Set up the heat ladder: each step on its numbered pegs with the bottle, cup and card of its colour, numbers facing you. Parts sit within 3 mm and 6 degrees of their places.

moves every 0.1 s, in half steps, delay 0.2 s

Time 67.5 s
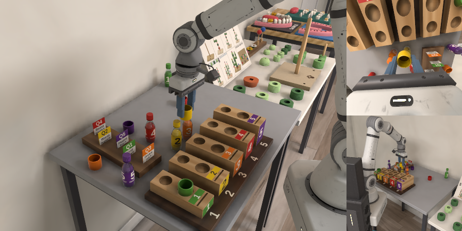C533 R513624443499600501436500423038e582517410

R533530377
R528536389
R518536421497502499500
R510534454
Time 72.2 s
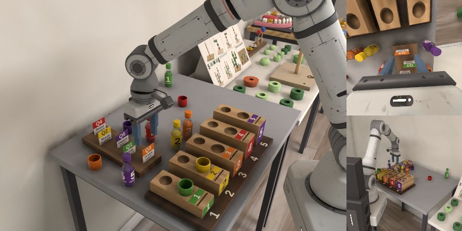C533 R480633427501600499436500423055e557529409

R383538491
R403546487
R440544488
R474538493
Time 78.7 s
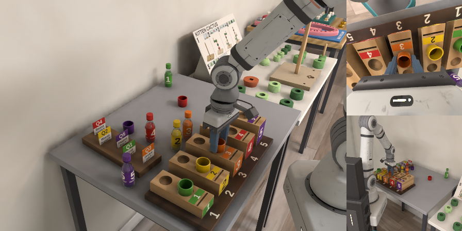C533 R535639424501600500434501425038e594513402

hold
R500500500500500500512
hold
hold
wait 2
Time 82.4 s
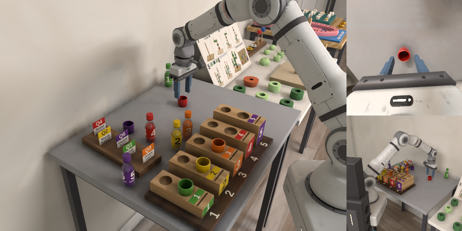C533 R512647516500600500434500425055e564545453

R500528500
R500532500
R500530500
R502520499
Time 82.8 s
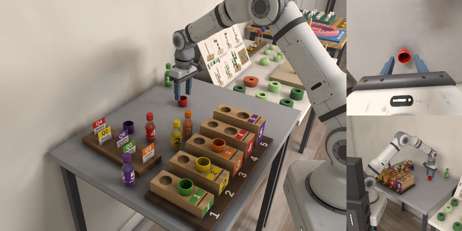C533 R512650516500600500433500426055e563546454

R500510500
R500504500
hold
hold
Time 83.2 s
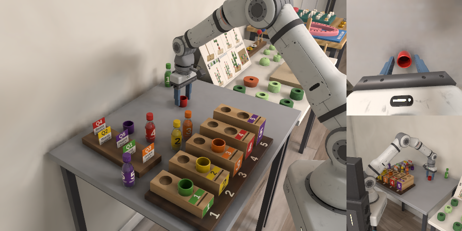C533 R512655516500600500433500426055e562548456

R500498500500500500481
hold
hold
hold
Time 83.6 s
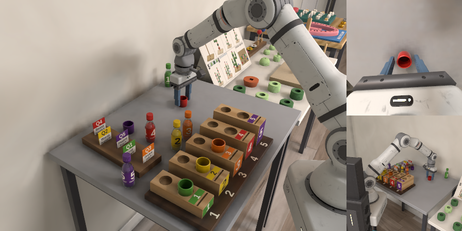C533 R512655516500600500433500426049e562548456

hold
R500500500
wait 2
R500488500
R500472500
R503442494
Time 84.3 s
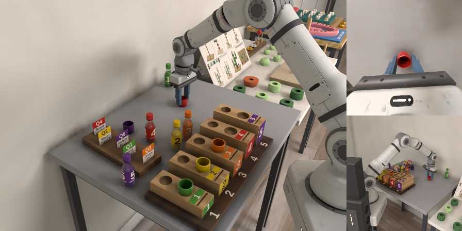C533 R512655516500600500433500426038e562548456

R510416479
R522400450
R535400421
R546418397500502500500
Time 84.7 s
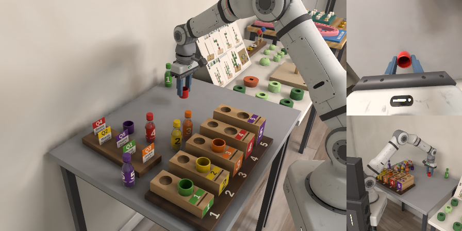C533 R514641513500600500433500426038e565542451

R551442386
R553472380
R553492380
R555500379497502499500
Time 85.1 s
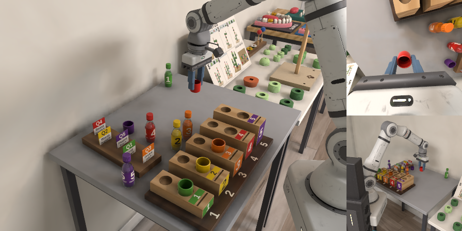C533 R522627495500600501433500426038e577525434

R555500379
R555500379
R551502381500502500500
R548506389
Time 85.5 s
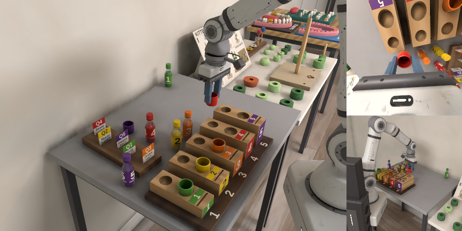C533 R536626466500600500432500427038e590516416

R542508404
R529514435
R516520465
R505522488
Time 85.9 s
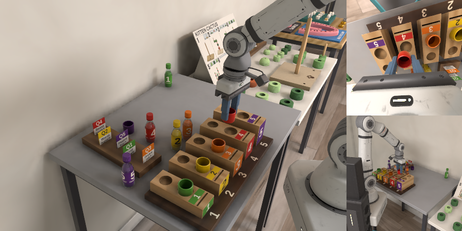C533 R546627445500600501431501427038e604512402

R501520497
R500512500
R500506500
hold
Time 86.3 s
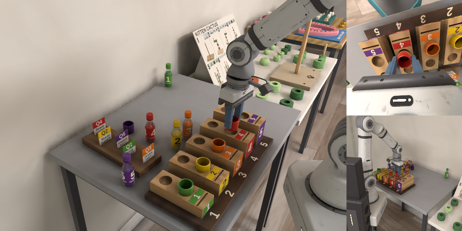C533 R547631442500600500431500427038e604512401

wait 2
R500502500
R500506500
R500508500
R500508500
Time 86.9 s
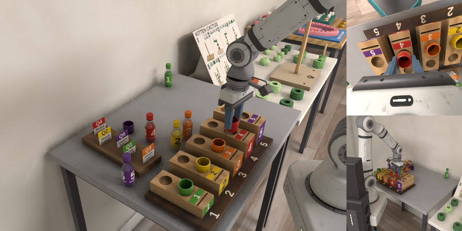C533 R547632442500600500431500427038e604512401

R500510500
R500514500
R500514500
R500510500
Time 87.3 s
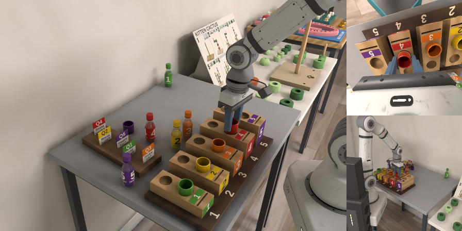C533 R547634442500600500431500427038e602512402

R500506500
R500506500
hold
hold
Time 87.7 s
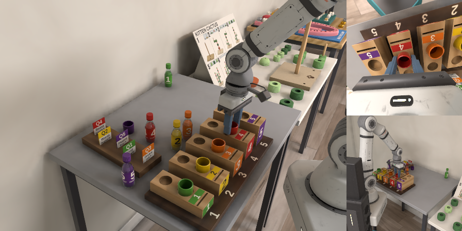C533 R547636442500600500431500427038e601512404

hold
R500500500500500500512
hold
R500498500
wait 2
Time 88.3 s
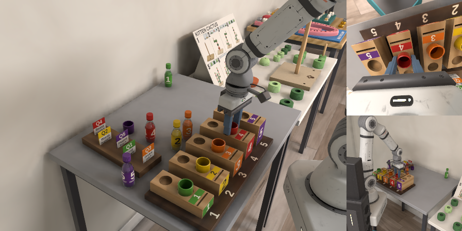C533 R547637442500600500431500427038e600512404

hold
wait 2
R500484500
R497468499
R488458504
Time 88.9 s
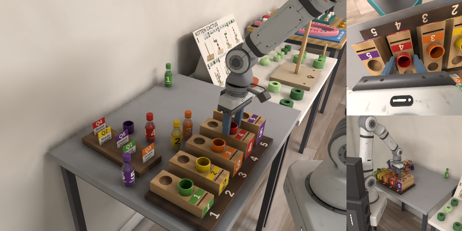C533 R547636442500600500431500427050e600512404

R473460509
R438476523
R403492535
R379502545
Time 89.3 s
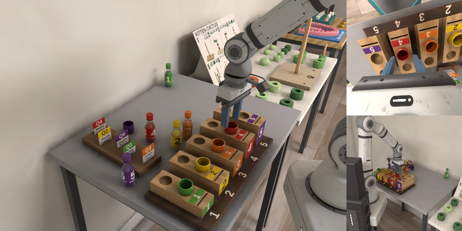C533 R544629443500600500431500427050e603512401

R373500546
R371500547
R367500549
R367502549
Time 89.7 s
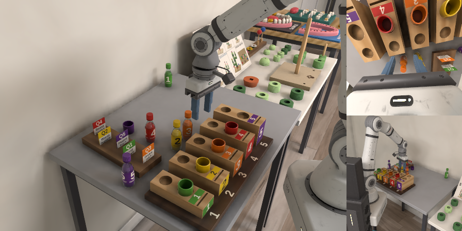C533 R524628450500600500431500427050e585516412

R369502548
R369508548
R369518548
R383542543
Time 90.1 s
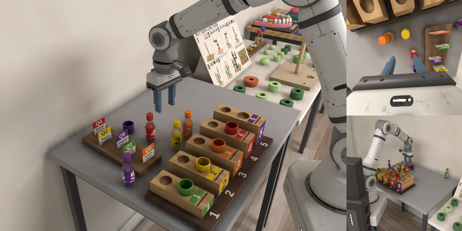C533 R492628461501600500431501427050e564527421

R403564535
R440574522
R472570512
R493548504
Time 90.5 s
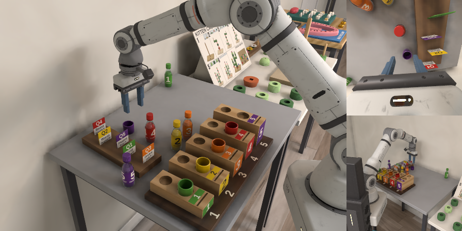C533 R470634469501600500431501427050e545545430

R499526503
hold
R502502499
hold
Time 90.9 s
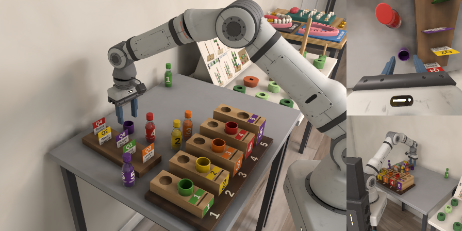C533 R464647471500600500431500427050e540552432

hold
R500502500500502500500
R502506499
R502518499
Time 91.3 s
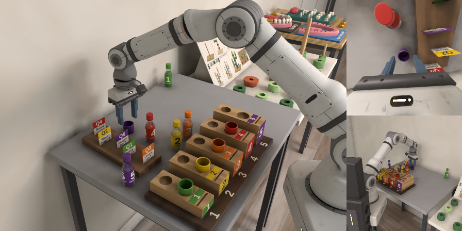C533 R464647471500600500431500427050e540552432

R500526500
R498530501
R500528500
R502522499
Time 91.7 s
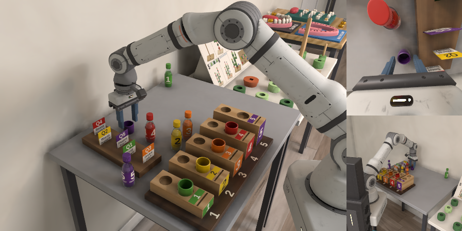C533 R464651471500600500431500428050e539553432

R500512500
hold
hold
R503500501500500500486
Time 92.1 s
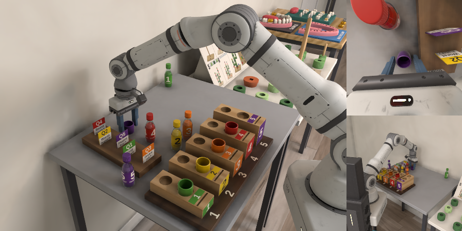C533 R464655471500600500431500428050e538555433

hold
R500500500
hold
hold
hold
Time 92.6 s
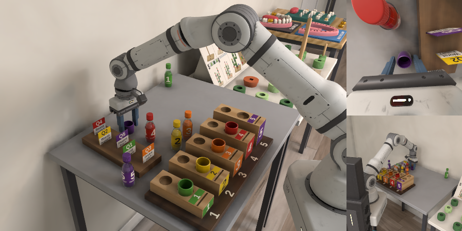C533 R464655471500600500431500428050e538555433

hold
hold
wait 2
R500484500
R503466501
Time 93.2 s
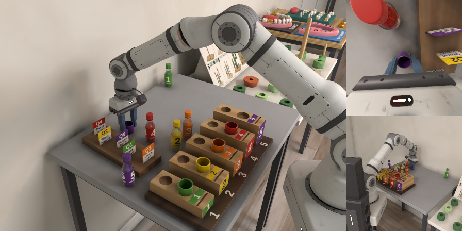C533 R464655471500600500431500428038e538555433

R513432500
R531406495
R570388491500502500500
R605388486
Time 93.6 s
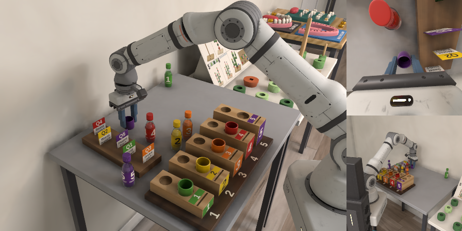C533 R464650471500600500431500428038e540551432

R629408483
R639434482
R642466483499502498500
R642488483
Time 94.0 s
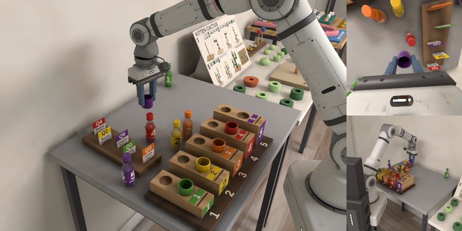C533 R485626468499600501430500429038e559532426

R641500481
R644502482
R644502482499502498500
R642502483
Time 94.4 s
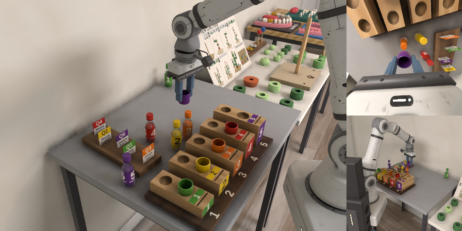C533 R515622465499600500429500429038e581519417

R637506483
R629512483
R595520487
R557524493
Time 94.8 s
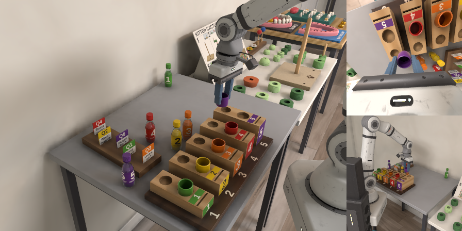C533 R545622461499600500429500430038e600513407

R526526498
R509522500
R501514502
R498508501
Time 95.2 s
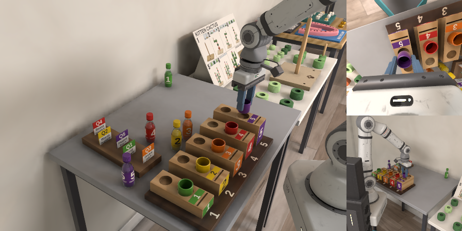C533 R559627459500600500429500430038e606512403

R500502500
hold
R500500500500502500500
R500500500
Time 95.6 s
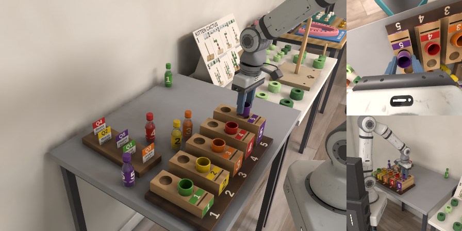C533 R559629459500600500429500430038e605512404

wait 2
R500502500
R498506501
R498508501
R500510500
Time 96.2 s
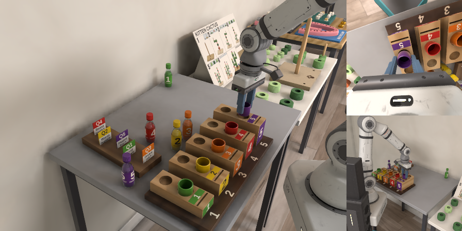C533 R559629459500600500428500431038e605512404

R500510500
R500512500
R500512500
R500510500
